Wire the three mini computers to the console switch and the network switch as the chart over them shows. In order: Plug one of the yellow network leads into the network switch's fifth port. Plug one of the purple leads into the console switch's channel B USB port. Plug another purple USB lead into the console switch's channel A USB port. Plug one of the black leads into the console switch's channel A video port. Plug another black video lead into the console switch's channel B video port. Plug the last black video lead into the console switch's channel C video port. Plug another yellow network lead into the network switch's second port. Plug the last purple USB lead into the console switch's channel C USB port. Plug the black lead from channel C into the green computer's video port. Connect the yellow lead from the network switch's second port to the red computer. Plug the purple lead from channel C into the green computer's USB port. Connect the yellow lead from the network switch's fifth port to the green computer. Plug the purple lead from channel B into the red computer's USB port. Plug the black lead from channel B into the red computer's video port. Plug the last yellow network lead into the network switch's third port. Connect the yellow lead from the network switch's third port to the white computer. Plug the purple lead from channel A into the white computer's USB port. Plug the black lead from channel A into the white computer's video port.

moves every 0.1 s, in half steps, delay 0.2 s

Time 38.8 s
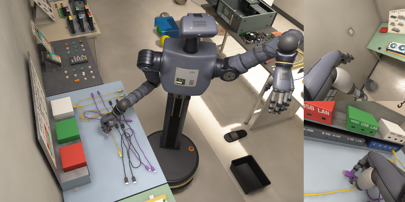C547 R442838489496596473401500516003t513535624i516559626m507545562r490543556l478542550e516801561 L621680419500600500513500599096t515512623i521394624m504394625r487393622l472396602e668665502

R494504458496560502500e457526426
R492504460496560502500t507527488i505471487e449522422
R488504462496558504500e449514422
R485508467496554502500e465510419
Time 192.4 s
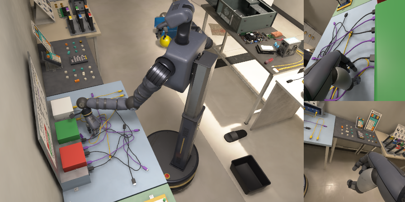C547 R532782673498598480400500509016t515525625i515569626m507543574r490540566l478539560e616775649 L417849491485599495421491561005t515468624i516438625m506456574r490460566l478461560e483800515

L500512500
L500508500
hold
hold
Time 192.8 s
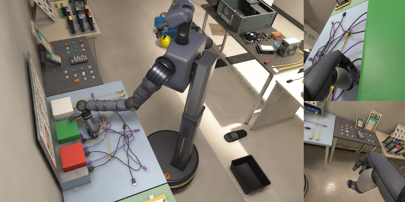C547 R532782673498598480400500509016t515525625i515569626m507543574r490540566l478539560e616775649 L417852490485599495421492561005t515468624i516439625m506456575r490460566l478461560e483800515

Lt500497500i500503500
Lt500496500
Li500504500
Lt500496500i500504500
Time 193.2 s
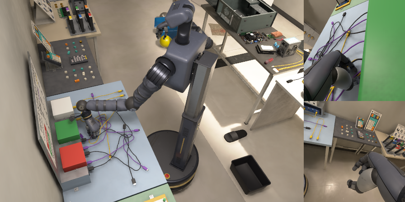C547 R532782673498598480400500509016t515525625i515569626m507543574r490540566l478539560e616775649 L417852490485599494421492561003t515467624i516440625m506456574r490460566l478461560e483800515

Li501504500
Lt500497500i501504500
Lt500497500i501504500
Lt500496500i500504500
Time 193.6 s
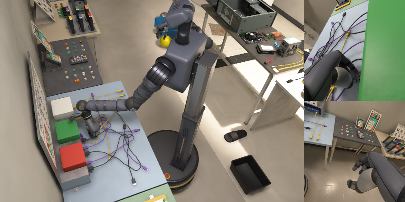C547 R532782673498598480400500509016t515525625i515569626m507543574r490540566l478539560e616775649 L417852490485599494421492561000t515463624i516444625m506456575r490460566l478461560e483800515

Lt500495500i500505499
Lt500494500i501506499
Lt500493499i500503499
Lt500493498i501507498m500500499
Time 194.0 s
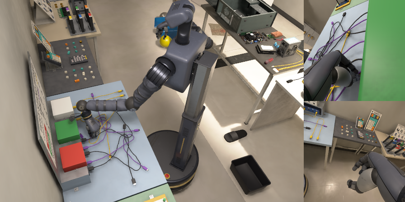C547 R532782673498598480400500509016t515525625i515569626m507543574r490540566l478539560e616775649 L417852490485599494421492561000t515461625i516446626m506456575r490460566l478461560e483800515

Lt501486495i502514495m500500497r500500498l501500498
Lt502480492i504520492r500500497
Lt502478492m500500497l501500497
L500508506m500500497r500500497
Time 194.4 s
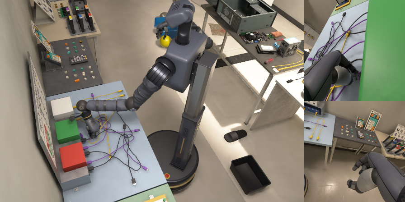C547 R532782673498598480400500509016t515525625i515569626m507543574r490540566l478539560e616775649 L417852490485599495421491561000t515461625i516448626m506456573r490460565l479461559e483800515

L500508510i504520492m500500497r500500497l501500497
L503506518m500500497
L505504526m500500497r500500497l500500498
L505500532500506498500m500500497l500500498
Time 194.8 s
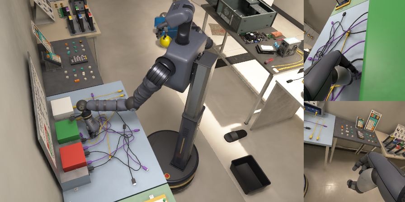C547 R532782673498598480400500509016t515525625i515569626m507543574r490540566l478539560e616775649 L417852491485599494421491560000t515460625i516447626m506456569r490460561l479461555e483800516

L505494534498512498500m500500497r500499497l500500498
L503494522m500500497l500499498
Lt502481493i503517493r500499498
L500500500t501486496i502511496m500499498r500499498l500499499
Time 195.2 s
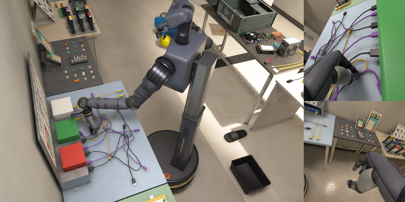C547 R532782673499598480400500509016t515525625i515569626m507543574r490540566l478539560e616775649 L418851497485599494424492565000t515460625i517449626m506456565r490460558l479461553e485800518

Lt501488496i502510496l500499499
Li500511496r499498499
Ll500499500
L500498500500502500500m500500501
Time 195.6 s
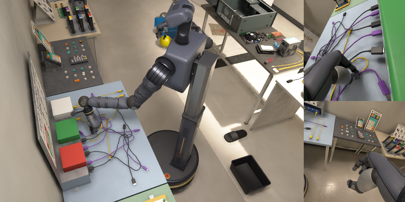C547 R532782673498598480400500509016t515525625i515569626m507543574r490540566l478539560e616775649 L418851497485599494424492565000t516460626i517447626m506455563r490459557l478459552e485800519

L498494500500506500500t501493498i501507498m500501503r500501502l500500501
L496488498498512502500t500501499i500498499m500502507r500502506l501502505
L494488496496518502500t500507499i499490500m500501509r500502508l501502507
L492490494494524502500t500507499i498488501m500501507
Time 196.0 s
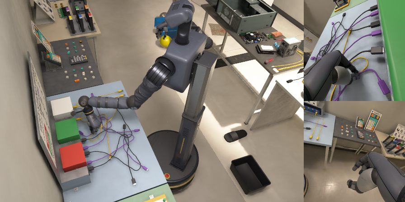C547 R532782673498598480400500509016t515525625i515569626m507543574r490540566l478539560e616775649 L417850497485599495426492567000t515460625i516447626m506456565r490458557l478459552e486800518

L490494492492530502500t500506499i499490499m500499505r500500504l500501504
L488498491492534502500t500503500i500498499l500500502
L488502491492536504500t500501500l500500501
L488500491492536504500r500500501
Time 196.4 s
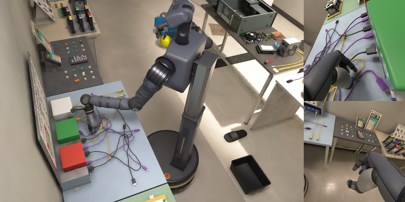C547 R532782673498598480400500509016t515525625i515569626m507543574r490540566l478539560e616775649 L415848496482598493441495580005t515467624i515437626m506456574r490460565l479461559e489802515

L488500491492536504500i500501500
L488500491494534504500
L488502491494534506500e526510463
L488502491494536506500e526510457
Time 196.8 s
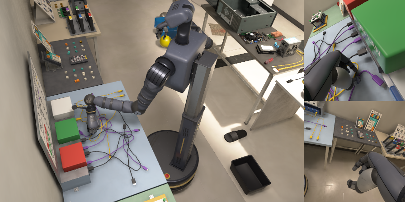C547 R532782673498598480400500509016t515525625i515569626m507543574r490540566l478539560e616775649 L413848494478597493462498592005t515468624i516439625m506456574r490460566l478461560e493804511

L488502491494536506500e524508447
L488500491494532508500e519504439
L490508490496524506500e512500447
L494516492500514502500e504498464
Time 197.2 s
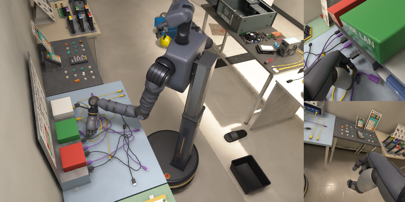C547 R532782673498598480400500509016t515525625i515569626m507543574r490540566l478539560e616775649 L409849492472596496490502600005t515468624i516439625m506456574r490460566l478461560e499806498

L496518496500506500500e497498476
L496516496e495498482
L496512496e493498484
Le495496486
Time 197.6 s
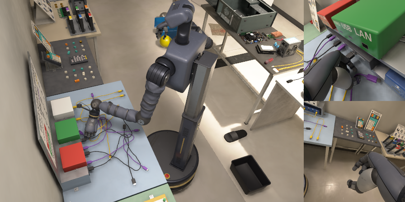C547 R532782673498598480400500509016t515525625i515569626m507543574r490540566l478539560e616775649 L408852491470595497500503600005t515468624i516439625m506456574r490460566l478461560e499806492

L500508498500500500500
L500508498
hold
hold
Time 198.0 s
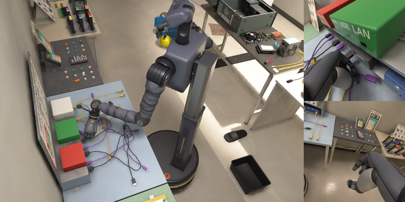C547 R532782673498598480400500509016t515525625i515569626m507543574r490540566l478539560e616775649 L407852491469595498500503600004t515467624i516439625m506456574r490460566l478461560e498805490

Lt500496500i500505500
hold
Li500505500
Lt500495500i501506500
Li501505500
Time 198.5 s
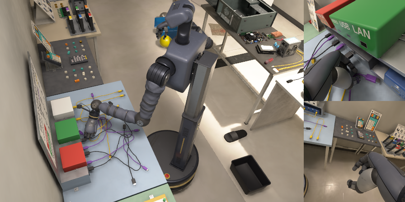C547 R532782673498598480400500509016t515525625i515569626m507543574r490540566l478539560e616775649 L407852491469595498500502600001t515466624i516442626m506456574r490460566l478461560e498805490

Lt500495500i501506499
L502508498t500494500i501507498
L504508502t500493499
L508508504500498496500t500492499
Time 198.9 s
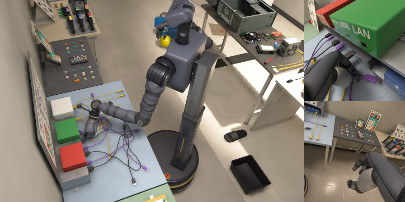C547 R532782673498598480400500509016t515525625i515569626m507543574r490540566l478539560e616775649 L407852491469595498500502600000t515463625i517447626m506456574r490460566l478461560e498805490

L512508507t499494498i500504499
L519508513500500496500t500489496i502510496m500500498r500500498l501500499
L521508517500502494500t501484494i503516494m500500497r500500497l501500497e506502494
L523508519500504492500t501483493i503517493m500500497e504500490
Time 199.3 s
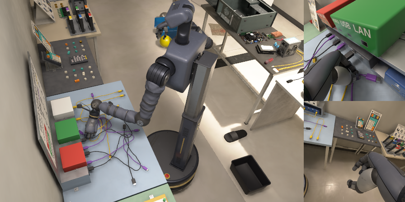C547 R532782673498598480400500509016t515525625i515569626m507543574r490540566l478539560e616775649 L409852492470595498499502600000t516461625i516447626m506456574r490460566l478461560e500806491

L521506521500508490500t500481493i502517493m500500497r500500497l501500497e503498488
L523506523500510490500m500500497r500500497l501500498e505498488
L523506523500514490500m500500497l500500498
L523506521500514490500m500500497r500500497l500500498
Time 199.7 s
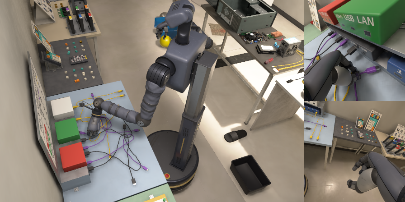C547 R532782673498598480400500509016t515525625i515569626m507543574r490540566l478539560e616775649 L413852496474597498504503600000t518461625i519450625m506456570r490460562l479461556e500805488

L521506521500514490500m500500497l500500498
L519506519500512490500m500500497r500499497l500499498
L515506515500510492500m500500497l500499498
L513506513500508492500t499481494m500500497r500499498
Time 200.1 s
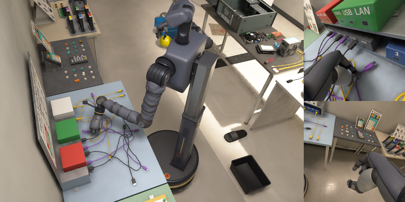C547 R532782673498598480400500509016t515525625i515569626m507543574r490540566l478539560e616775649 L418852500480598500514503599000t517460625i518452625m506456567r490460559l479461554e502806487

L512506511500506494500m500499498r500499498l500499498
L508508508500504496500
Lm500499499r500499499l500499499
Li502515493r500498499
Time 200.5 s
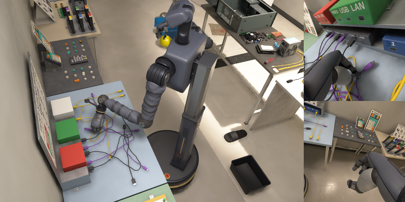C547 R532782673498598480400500509016t515525625i515569626m507543574r490540566l478539560e616775649 L420852502484599501519503598000t517460626i518452625m506455563r490459557l478459551e503806487

hold
Lt500481493
hold
hold
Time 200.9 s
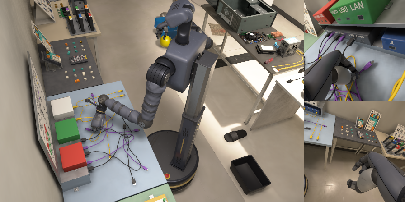C547 R532782673498598480400500509016t515525625i515569626m507543574r490540566l478539560e616775649 L420852503484599501520502598000t516459625i517450625m506455563r490457556l478458551e503806487

hold
L502504500t500485494i503514494m500501501r499501501l500500501
L498500498500500500500t500497498i501502499m500501505l501501503
L498498498t499511499i498486501m500503508r500502505l501502507
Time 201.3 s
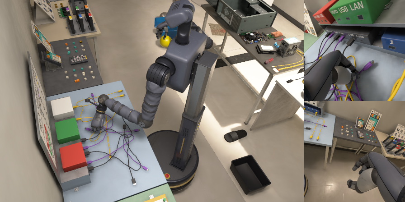C547 R532782673498598480400500509016t515525625i515569626m507543574r490540566l478539560e616775649 L420852503484599501520502598000t516459625i517449625m506455563r490457556l478458551e503806487

L498496498t498516499i496483500m500500507r500502509l501502505
L498492500i497483500m500500506l500501503
L498486500t499508500i498492499m500500502l500500502
L498478500i499498500m500500502r500500502
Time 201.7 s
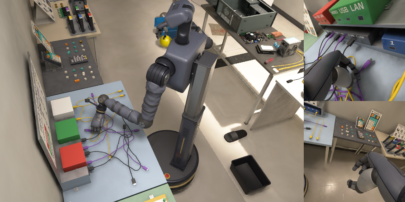C547 R532782673498598480400500509016t515525625i515569626m507543574r490540566l478539560e616775649 L420852503484599501520502598003t516466624i517439626m507457570r490459561l479460556e503806487

L498474500500498498500i500501500m500500502
L494472500502490496500i500501500l501500501
L490474502502482492500
L490478502502480490500l500500501
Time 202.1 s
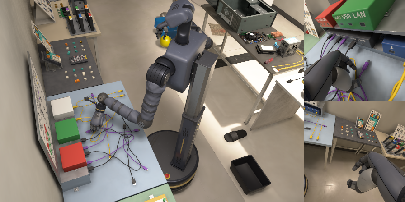C547 R532782673498598480400500509016t515525625i515569626m507543574r490540566l478539560e616775649 L419847503485599501518502598015t515474624i515432626m507457574r490460566l478461558e501806488

L492482502502482490500l500500501
L494488500502488492500
L496492500500492496500
L498496500500496498500
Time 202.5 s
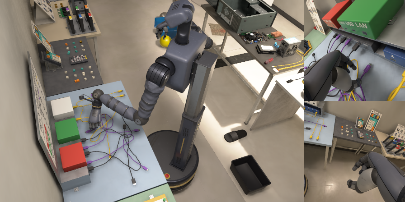C547 R532782673498598480400500509016t515525625i515569626m507543574r490540566l478539560e616775649 L418842503491600500506500600015t515474624i515432625m507457574r490460566l478461559e496805493

hold
hold
L490502494492498502500e488496495
L482506489484498503500
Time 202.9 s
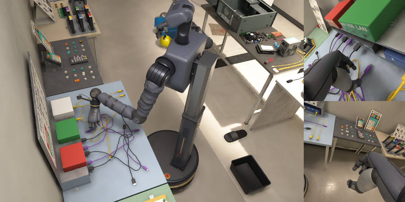C547 R532782673498598480400500509016t515525625i515569626m507543574r490540566l478539560e616775649 L417841503493600501502500600015t515474624i515432625m507457574r490460566l478461560e494805494

L477510487480498503500
L478512489478498503500e481496517
L480514491480498503500e483496519
L484518493484498501500e487496515
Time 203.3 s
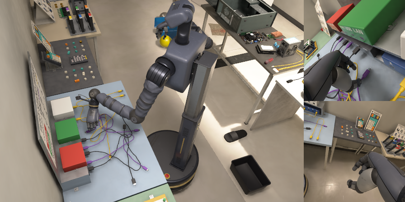C547 R532782673498598480400500509016t515525625i515569626m507543574r490540566l478539560e616775649 L413843500491599489501511599015t515474624i515432625m507457574r490460566l478461560e489803495

L490524494e492496510
L498528496498500500500
L502520492
L505510486e514506497
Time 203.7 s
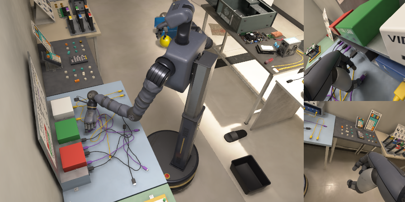C547 R532782673498598480400500509016t515525625i515569626m507543574r490540566l478539560e616775649 L410847499491597479500521598015t515474624i515432625m507457574r490460566l478461560e487802498

L507502486t500499500e514506497
L506498490
L502486494
L504474498
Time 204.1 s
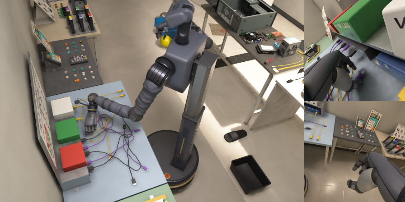C547 R532782673499598480400500509016t515525625i515569626m507543574r490540566l478539560e616775649 L411849497491597479500521598014t515474624i515432625m507457574r490460566l478461560e489803498

L514468503512498499500
L526468507522494499500
L532476509528492497500e521504485
L528484509526494497500e517504485
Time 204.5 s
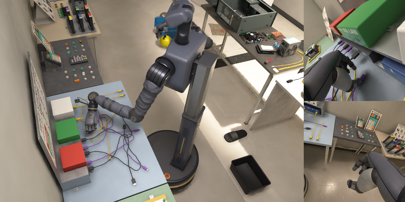C547 R531782673499598480400500509016t515525625i515569626m507543574r490540566l478539560e616775649 L413844497491598485499515599014t515473624i515432625m507457574r490460566l478461560e492804496

L516492503516496497500
L506498502
hold
hold
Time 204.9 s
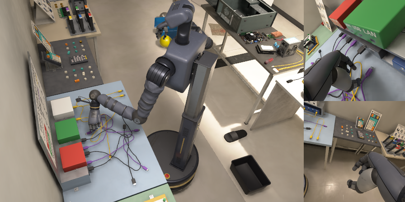C547 R532782673498598480400500509016t515525625i515569626m507543574r490540566l478539560e616775649 L418841498493600500495500600014t515473624i515432625m507457574r490460566l478461560e494805494

L494506498500492504500t500498500i500503500
L486512499498482508500t500496499i500504499r500500499
L480518499496474510500t500498500i500502500r501500500
L478520499497472512500t500496499i500504499r500500499
